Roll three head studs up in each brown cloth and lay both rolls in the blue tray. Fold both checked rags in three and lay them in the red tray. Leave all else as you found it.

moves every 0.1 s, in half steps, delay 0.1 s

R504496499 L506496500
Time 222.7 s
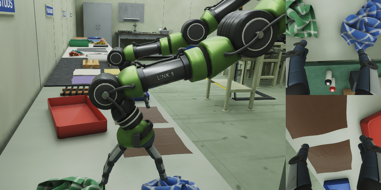C517 R488596523500600500400500492126t500425646i512574647m488574647e553510519 L496596386500600500600500508126t500575645i512426647m488426647e558505396

B501498500
B504493501
R504498501 B508486502
B512479504
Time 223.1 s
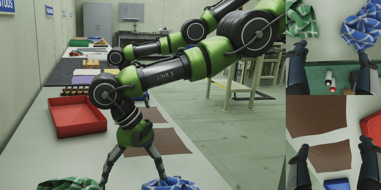C517 R488595523500600500400500492126t500425646i512574647m488574647e552510520 L496596387500600500600500508126t500575645i512426647m488426647e557505397

B515473505
B519466505
B523460506
B526455507
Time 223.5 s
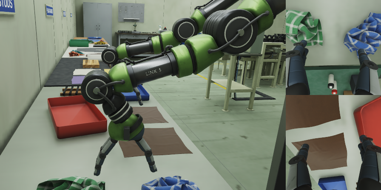C517 R477595535500600500400500491126t500425646i512574647m488574647e541509533 L488596398500600500600500509126t500575645i512426647m488426647e549505410

B528450508
B531446509
B533443510
B534440510
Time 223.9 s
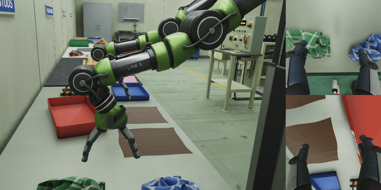C517 R461595552500600500401500488126t500425646i512574647m488574647e524509551 L475595415500600500599500512126t500575645i512426647m488426647e536505428

B535437510
B537436510
B537436510
B537436510
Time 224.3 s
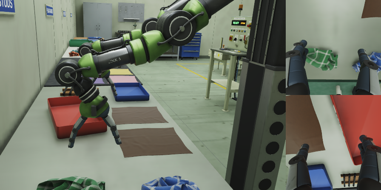C517 R443596569500600500401500485126t500425646i512574647m488574647e510509568 L461595433500600500599500515126t500575645i512426647m488426647e524505445

B536437510
B535439510
B533442510
B532445509
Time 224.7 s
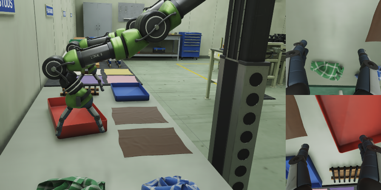C517 R423596588500600500402500483126t500425646i512574647m488574647e489510589 L444596453500600500598500517126t500575645i512426647m488426647e507505467

B529449508
B526453507
B523458507
B521464506
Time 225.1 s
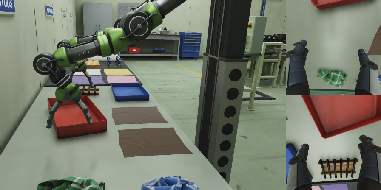C517 R406596603500600500402500480126t500425646i512574647m488574647e472510606 L431596468500600500598500520126t500575645i512426647m488426647e493506484

B517470505
B513477504
B509484503
B506491501
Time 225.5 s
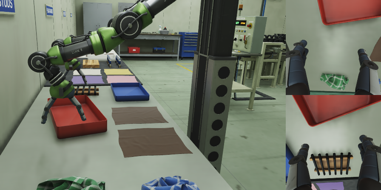C517 R397596611500600500402500479126t500425646i512574647m488574647e462510616 L423596477500600500598500521126t500575645i512426647m488426647e484506494

L509496499
hold
hold
hold
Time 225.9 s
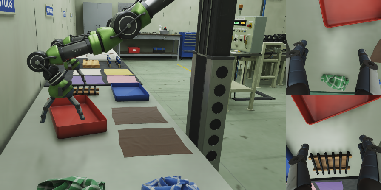C517 R396596612500600500402500479126t500425646i512574647m488574647e460510617 L423596477500600500598500521126t500575645i512426647m488426647e482506496

hold
hold
R504502514499500502500t500506500i500494500m500494500 L511502485501498504500
R506506527497500503500t500512500i500488500m500488500 L521506461501494509500
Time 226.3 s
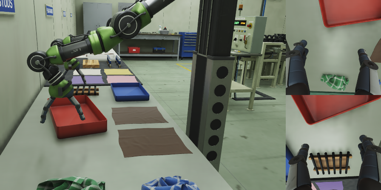C517 R396596612500600500402500479126t500425646i512573647m488573647e460509617 L423596478500600500598500521126t500575645i512426647m488426647e482505496

R510512547496502507500t500511500i500489500m500489500 L538514428501490515500
R513516563494502511500t500511499i500490499m500490499 L550516405502488520500
R515518575494502513500t500511499i500489499m500489499 L564518395501486521500
R520520580494502513500t500511500i500489500m500489500 L572516391501486523500
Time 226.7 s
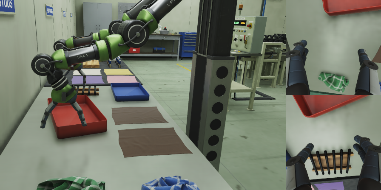C517 R396598620496600497402495480097t500442645i512557647m488557647e465515622 L428598465491600501596508527126t500575645i512426647m488426647e493516492

R522518581494502513500t500512500i500488500m500488500 L581512396498484525500
R524518582496502511500t500513500i500487500m500487500 L588506400496484524500
R528514581496502511500t500512500i500488500m500488500 L598500408494484523500
R531512578498502512500t500512500i500488500m500488500 L603494416494486523500
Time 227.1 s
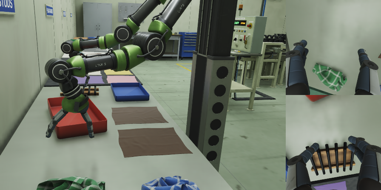C517 R399601631490599494402489481071t500455645i512544646m488544646e470521627 L439600450480598500592519534126t500575645i512426647m488426647e505524489

R536510575498502512500t500512500i500488500m500488500 L609488424492486523500
R539510574498502512500t500512500i500488500m500488500 L615482433491486522500
R541508573498502512500t500512500i500488500m500488500 L618476442489486522500
R544506571498502512500t500503500i500498500m500498500 L622472450487486519500
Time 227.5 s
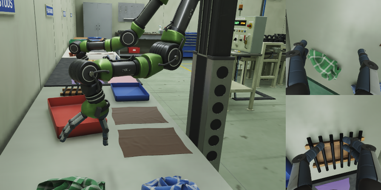C517 R404603643484598493403483482043t500470646i512530647m488530647e479527632 L455598438468595494586532540126t500575645i512426647m488426647e522533490

R546502570500500513500t500510497i500493498m500493498 L624466461487486519500
R551500568500500513500t500502500i500498500m500498500 L626462470486486518500
R555498564501500511500t500509498i500493499m500493499 L627454479486486516500
R557498563501502511500t500500501i500499501m500499501 L628450488484488516500
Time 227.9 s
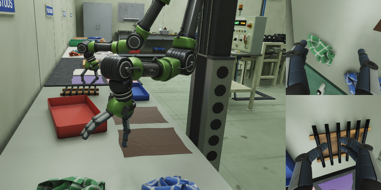C517 R411603654477597493404476482030t500477645i512524646m488524646e489532635 L474593432459590485579543543126t500575645i512426647m488426647e537539497

R558496559503502511500t500504499i500497499m500497499 L627442498483488513500
R559494557503502511500t500511497i500491498m500491498 L624440507483488513500
R554492547t500501500i500498500m500498500 L608444512484488511500
R544492538502500507500t500495502i500502501m500502501 L584454513487490508500
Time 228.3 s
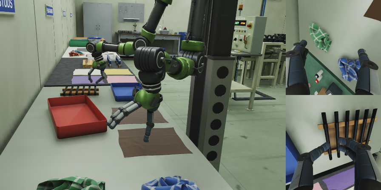C517 R419603663472596493406471483015t500485643i512518645m488518645e499536636 L493584431453585475572553544126t500575645i512426647m488426647e549542509

R529494522 L554470509
L528484505
hold
Rt500499500
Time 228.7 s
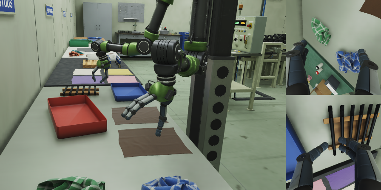C517 R424602667469595494407469483026t500478645i512521646m488521646e504538636 L502579432452582469569557544126t500575645i512426647m488426647e554543517

hold
hold
hold
hold
R504498501 L504498499
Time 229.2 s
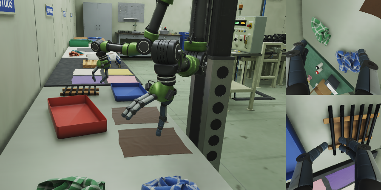C517 R424602667469595494407469483026t500477645i512521646m488521646e504538635 L502579432452582469569557544126t500575645i512426647m488426647e554543517

hold
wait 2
R500506500
R498514499
R492526497
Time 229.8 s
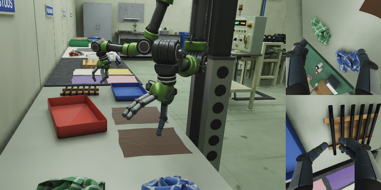C517 R424603667469595494407469483027t500477645i512521646m488521646e504538636 L502579432452582469569557544126t500575645i512426647m488426647e554543517

R491534497
R487542496
R487544496
R487546496
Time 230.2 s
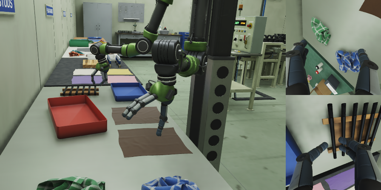C517 R422609666470595494406469483027t500477645i512521646m488521646e502537636 L502579432452582469569557544126t500575645i512426647m488426647e554543517

R487544496502502501500
R489538496
R492530497
R496518499500500500500
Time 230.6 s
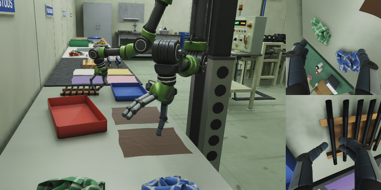C517 R419615666470595495406469483027t500477645i512521646m488521646e499536637 L502579432452582469569557544126t500575645i512426647m488426647e554543517

hold
R500502500
hold
hold
hold
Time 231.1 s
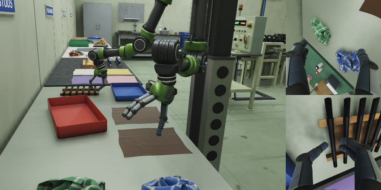C517 R419617666470595495406469483027t500477645i512521646m488521646e498536637 L502579432452582469569557544126t500575645i512426647m488426647e554543517

Rt500505500i500496500m500496500
hold
Rt500505500i500496500m500496500
Rt500505500i500496500m500496500
Rt500505500i500496500m500496500
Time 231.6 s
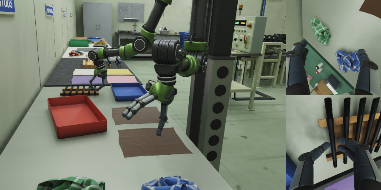C517 R419617666470595495406469483016t500483645i512517646m488517646e498536637 L502579432452582469569557544126t500575645i512426647m488426647e554543517

Rt500505500i500496500m500496500
Rt500502500i500496500m500496500
Rt500499500i500496500m500496500
Ri500496501m500496501
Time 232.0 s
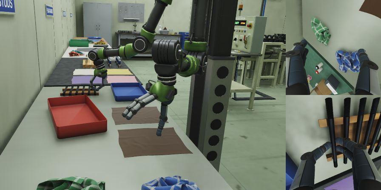C517 R419617666470595495406469483009t500486646i512513646m488513646e498536637 L502579432452582469569557544126t500575645i512426647m488426647e554543517

Rt500502499i500501500m500501500
Rt500507497i500497498m500497498
Rt500507498
Ri500496499m500496499
hold
Ri500497499m500497499
hold
Ri500497499m500497499
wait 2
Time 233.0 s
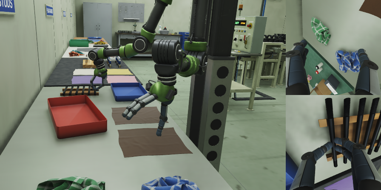C517 R419616666470595495406469483005t500489644i512511646m488511646e498536637 L502579432452582469569557544126t500575645i512426647m488426647e554543517

Rt500502500i500499500m500499500
Rt500500499i500500499m500500499
Rt500498500i500502500m500502500
Rt500497500i500503500m500503500
R500504500t500496500i500504500m500504500
R500506500t500494500i500505500m500505500
R498508499t500493501i500505501m500505501
R498510499t500496501
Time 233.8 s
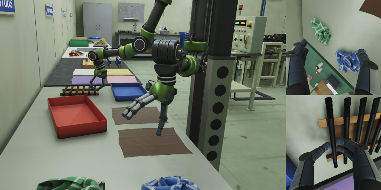C517 R419617666470595495406469483015t500484644i512515646m488515646e498536637 L502579432452582469569557544126t500575645i512426647m488426647e554543517

hold
hold
hold
hold
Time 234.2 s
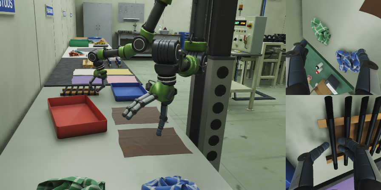C517 R419618666470595495406469483020t500481645i512518647m488518647e497535637 L502579432452582469569557544126t500575645i512426647m488426647e554543517

Rt500504500i500496500m500496500
Rt500505500i500495500m500495500
Rt500505500i500495500m500495500
Rt500505500i500495500m500495500
Rt500501500i500499500m500499500
Rt500509496i500493497m500493497
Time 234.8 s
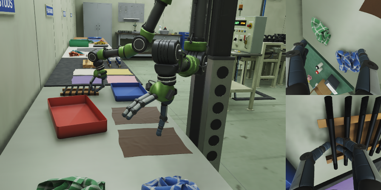C517 R418618666470595495406469483012t500485646i512514647m488514647e497535637 L502579432452582469569557544126t500575645i512426647m488426647e554543517

Rt500517492i500487494m500487494
Rt500521489i500483492m500483492
hold
Rt500520490i500483493m500483493
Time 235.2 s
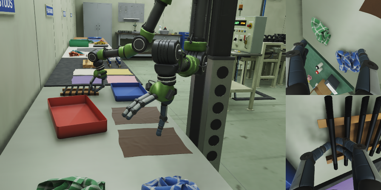C517 R418619666470595495406469483008t500487644i512513646m488513646e497535637 L502579432452582469569557544126t500575645i512426647m488426647e554543517

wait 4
R501496498
hold
hold
R504484499
R508472501
R512462502
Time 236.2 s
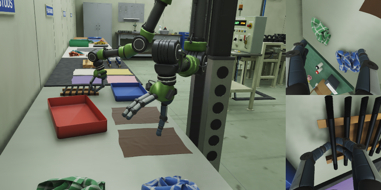C517 R418618665470595495406469483008t500487644i512513646m488513646e497535637 L502579432452582469569557544126t500575645i512426647m488426647e554543517

R516458503
R516456503
R515458499
R518472478501498503500
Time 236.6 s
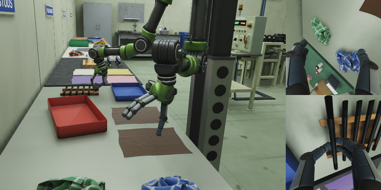C517 R420612666470595495406469483008t500487644i512513646m488513646e500537636 L502579432452582469569557544126t500575645i512426647m488426647e554543517

R523486451502498507500
R535496415504496512500
R546498387505496516500
R557494371504496518500
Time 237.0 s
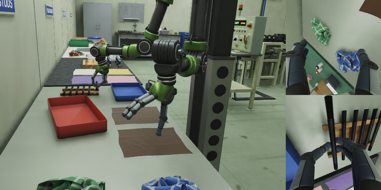C517 R423609660467594495407467482008t500487644i512513646m488513646e506539633 L502579432452582469569557544126t500575645i512426647m488426647e554543517

R565488368504496520500
R569482375502498520500
R569476382500498519500
R566472389497498516500
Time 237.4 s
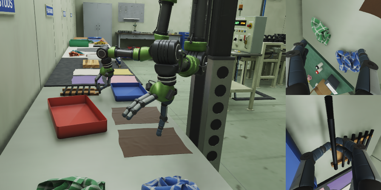C517 R433608638457590498412457479008t500487644i512513646m488513646e529542625 L502579432452582469569557544126t500575645i512426647m488426647e554543517

R566468395495496515500
R566466402493496515500
R565466406494498513500
R563468411492498512500
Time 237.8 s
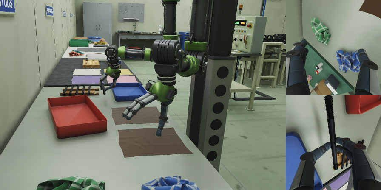C517 R441604623450587496416451479008t500487644i512513646m488513646e540542625 L502579432452582469569557544126t500575645i512426647m488426647e554543517

R560470414491498510500
R556474420491498508500t500519491i500482492m500482492
R552478420490498505500
R549482421491498501500
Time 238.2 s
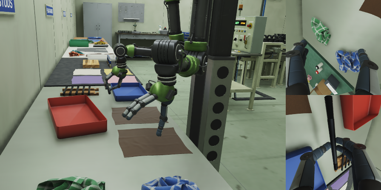C517 R451599608445583492419445480008t500487644i512512646m488512646e552540631 L502579432452582469569557544126t500575645i512426647m488426647e554543517

R545488422492498499500
R545494420492498497500
R542498419492500497500
R541500415493500496500
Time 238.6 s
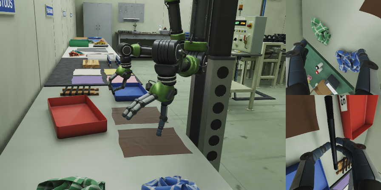C517 R458597597445583489419444482008t500487644i512512646m488512646e553539635 L502579432452582469569557544126t500575645i512426647m488426647e554543517

R542502411494502494500
R544504405494502492500
R548506400496502492500
R551508397497502491500
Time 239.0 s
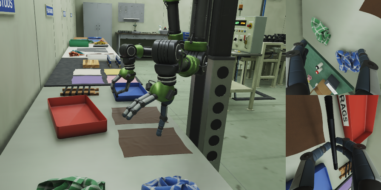C517 R464598583447584487418446484008t500487644i512512646m488512646e549540638 L502579432452582469569557544126t500575645i512426647m488426647e554543517

R556510394499502491500
R563510392499502489500
R568510390502502488500
R574510390502502488500
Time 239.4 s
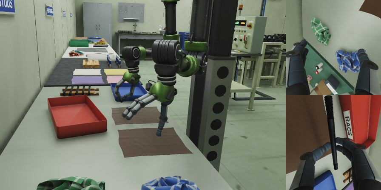C517 R473600564451586487415450486008t500487644i512512646m488512646e538542635 L502579432452582469569557544126t500575645i512426647m488426647e554543517

R580510392502502486500
R584510393504500487500
R588508394505500485500
R589506397507498485500
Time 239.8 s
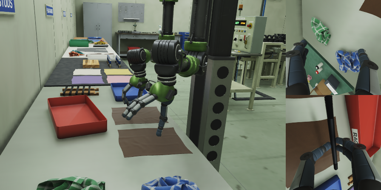C517 R483601549456589489412455486008t500487644i512512646m488512646e533542629 L502579432452582469569557544126t500575645i512426647m488426647e554543517

R590504399506498483500
R589504403506496483500
R584502406506494483500
R576500409506492481500
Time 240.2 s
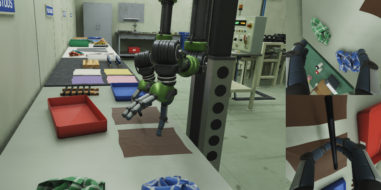C517 R499603531465593493408464483008t500487644i512512646m488512646e527542613 L502579432452582469569557544126t500575645i512426647m488426647e554543517

R570500409504492480500
R564510407505492478500
R561520404504494476500
R560530402504498474500
